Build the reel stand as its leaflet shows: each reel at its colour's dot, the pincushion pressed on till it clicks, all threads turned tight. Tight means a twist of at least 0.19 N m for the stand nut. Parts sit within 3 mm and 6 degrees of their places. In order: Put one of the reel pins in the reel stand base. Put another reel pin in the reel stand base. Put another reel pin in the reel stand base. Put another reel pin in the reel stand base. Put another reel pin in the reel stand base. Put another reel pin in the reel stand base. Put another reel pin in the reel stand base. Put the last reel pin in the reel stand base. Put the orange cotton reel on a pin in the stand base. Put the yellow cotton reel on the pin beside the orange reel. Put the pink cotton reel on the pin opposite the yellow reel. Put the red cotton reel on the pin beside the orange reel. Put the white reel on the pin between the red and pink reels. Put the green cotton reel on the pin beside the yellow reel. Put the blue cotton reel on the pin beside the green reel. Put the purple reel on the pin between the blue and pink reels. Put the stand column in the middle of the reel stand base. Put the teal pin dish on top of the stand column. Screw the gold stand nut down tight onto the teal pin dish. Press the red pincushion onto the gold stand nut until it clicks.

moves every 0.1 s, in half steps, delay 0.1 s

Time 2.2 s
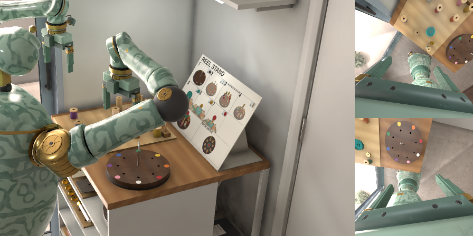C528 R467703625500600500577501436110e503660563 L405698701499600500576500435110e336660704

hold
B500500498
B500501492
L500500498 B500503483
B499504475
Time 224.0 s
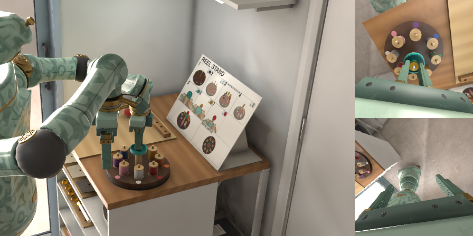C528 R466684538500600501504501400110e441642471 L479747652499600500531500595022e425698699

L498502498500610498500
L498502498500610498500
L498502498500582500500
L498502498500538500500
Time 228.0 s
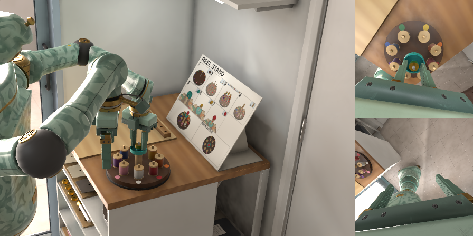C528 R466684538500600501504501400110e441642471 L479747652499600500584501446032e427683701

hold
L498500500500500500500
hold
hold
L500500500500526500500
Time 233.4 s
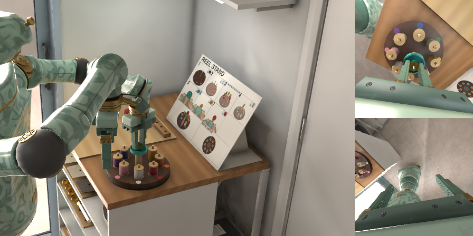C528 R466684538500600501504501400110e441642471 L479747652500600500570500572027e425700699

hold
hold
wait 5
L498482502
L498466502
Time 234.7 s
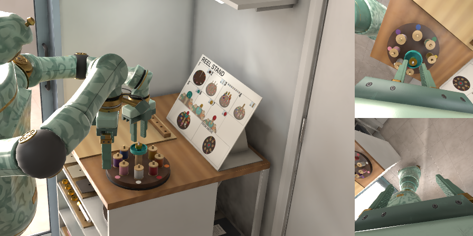C528 R466684538500600501504501400110e441642471 L478738654500600500570500572032e425695701

L487502577500476500500
L486514593500468500500
L483520600500464502500
L483522602500462502500
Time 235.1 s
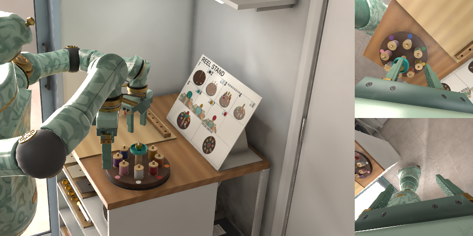C528 R466684538500600501504501400110e441642471 L476737669500600500557500582056e415691707

L483522602500462500500
L483520602502464498500
L483520602502464500500
L483520600500464500500
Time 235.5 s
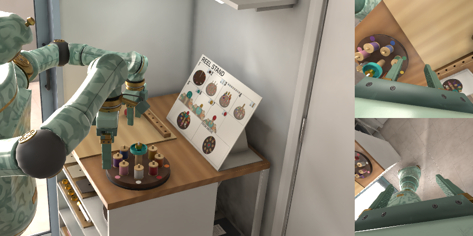C528 R466684538500600501504501400110e441642471 L472742690500600500532500595056e404688712

L483522600500464500500
L483520600502464500500
L483520600502464500500
L483520600500464500500
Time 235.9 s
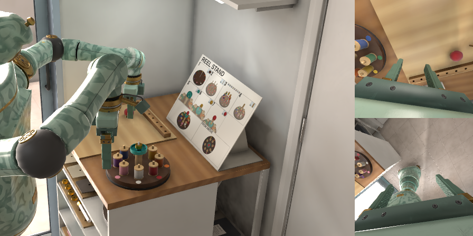C528 R466684538500600501504501400110e441642471 L469747712500600499506501600056e397685714

L483520600500464500500
L485520597502464498500
L486522591502464500500
L486524581502464500500
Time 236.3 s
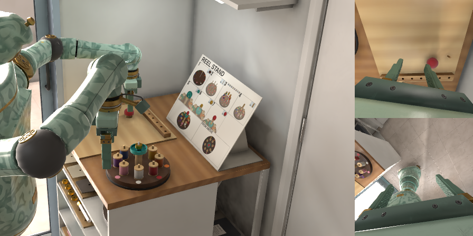C528 R466684538500600501504501400110e441642471 L465751733500600499479501598056e397686714

L489526560502470500500
L492526542502480500500
L499518518502490500500
L501508504
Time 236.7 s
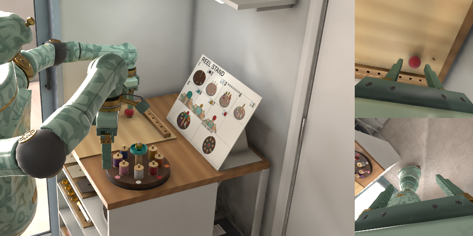C528 R466684538500600501504501400110e441642471 L463756747500600499458501591056e401689712

L500504498
L500502498500500500500
hold
hold
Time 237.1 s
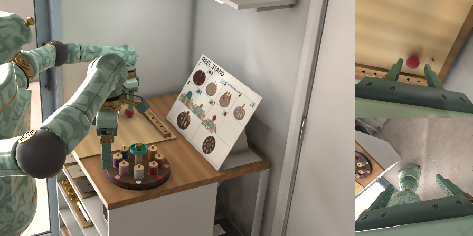C528 R466684538500600501504501400110e441642471 L463758748500600500457500590056e401690712

hold
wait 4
L506508501
L510518502
L508530501
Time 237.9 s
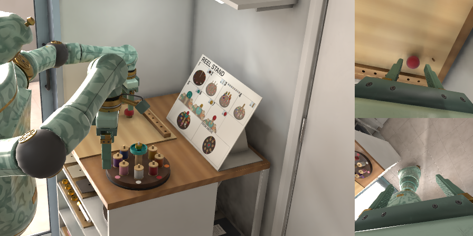C528 R466684538500600501504501400110e441642471 L464759748500600500457500590056e403692711

L504538501
L500532502
L500522500
L498510500
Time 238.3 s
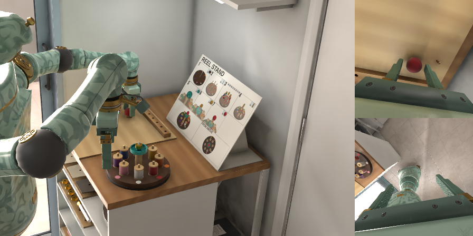C528 R466684538500600501504501400110e441642471 L465766748500600500457500590056e406695710

hold
hold
L500500500500500500460
L500500500500500500460
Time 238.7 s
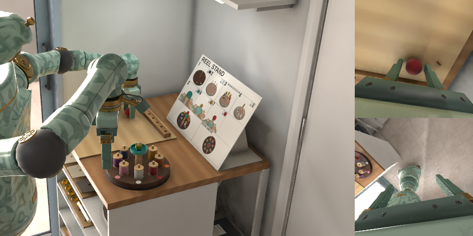C528 R466684538500600501504501400110e441642471 L465767748500600500457500590056e406695710

L500498498500500500461
hold
hold
L500500500
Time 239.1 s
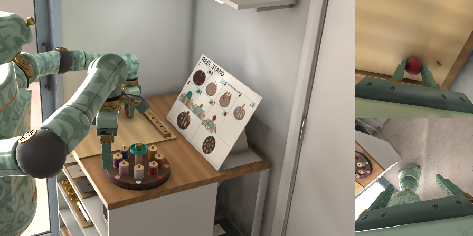C528 R466684538500600501504501400110e441642471 L465767748500600500457500590039e406695710

hold
hold
hold
L500482498
L501462494
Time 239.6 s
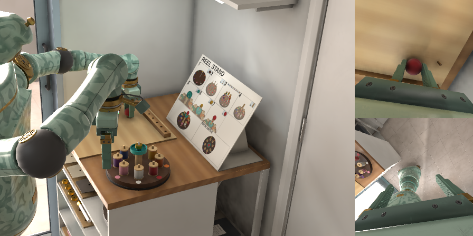C528 R466684538500600501504501400110e441642471 L465767748500600500457500590039e406695710

L503448477
L505446455
L507454428
L512464407
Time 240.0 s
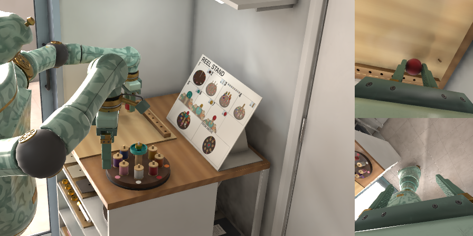C528 R466684538500600500504500400110e441642471 L466756739500600501457499590039e400689713

L513470397
L514472395
L514472393
L514470393
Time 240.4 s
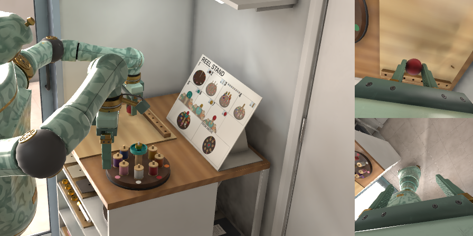C528 R466684538500600500504500400110e441642471 L469750720500600501457499590039e397686713

L514470395498502500500
L514472393
L516472390e535506491
L514470393
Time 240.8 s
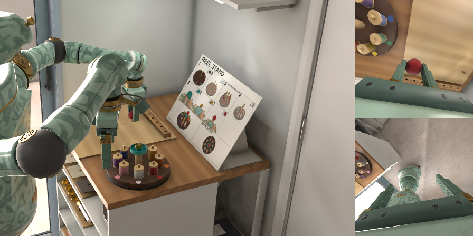C528 R466684538500600500504500400110e441642471 L472744697501600501457500590039e400687713

L514470395
L514472393
L514470395
L513472397
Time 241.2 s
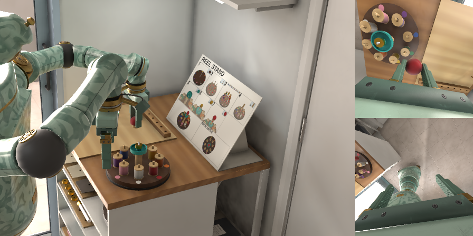C528 R466684538500600500504500400110e441642471 L475738675500600500457500590039e410689709

L511478401
L511486411
L508502434
L506514459
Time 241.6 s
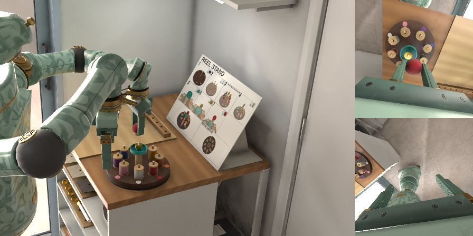C528 R466684538500600500504500400110e441642471 L478735655500600501457500590039e423690703

L501514482
L499508496
L498504500
L500502500
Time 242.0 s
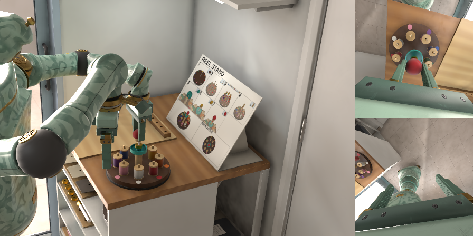C528 R466684538500600501504501400110e441642471 L478737652500600500457500590039e426692700

hold
hold
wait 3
L498502502500500502500
L498506502
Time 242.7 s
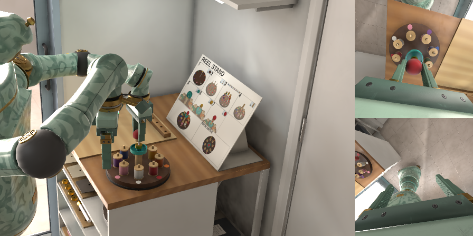C528 R466684538500600501504501400110e441642471 L479738652500600500457500590039e426693700

L500508502
L500508500
L500510500
L498510500
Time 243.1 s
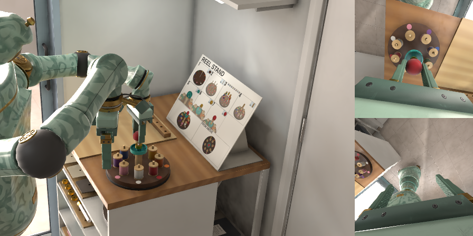C528 R466684538500600501504501400110e441642471 L479739652499600500457500590039e426693700

hold
hold
hold
L500504500
L500508500
